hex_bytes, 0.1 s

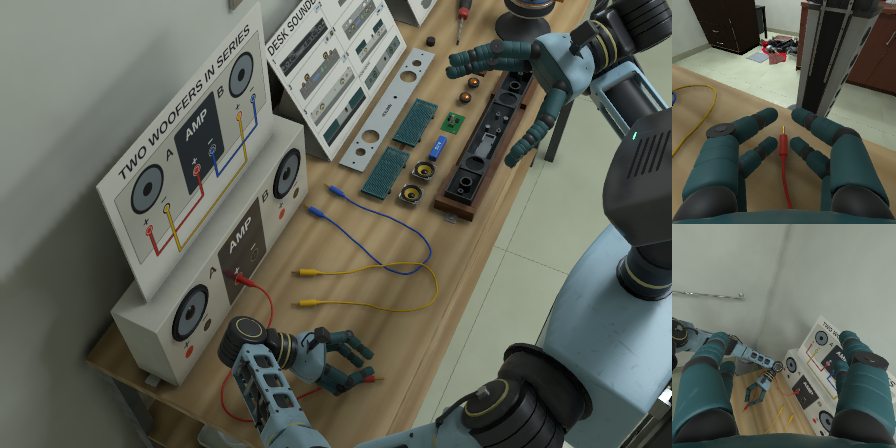R 176 648 636, -86 24 -45, -50 -34 79, 112, tips 19 -66 131, 19 66 131, -19 66 131, -19 -66 131. L 33 1205 561, 90 44 1, 1 0 -100, 13, tips 19 15 130, 19 -14 130, -19 -15 130, -19 15 130. Base. Camera 1266, -1 81 58, 100 1 0

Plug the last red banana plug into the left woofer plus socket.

8008008008008008000008008008008008008008008008008008008007DC806816800800800FFF8007A77DA80088E7CC8008947CE8007757CB800800800
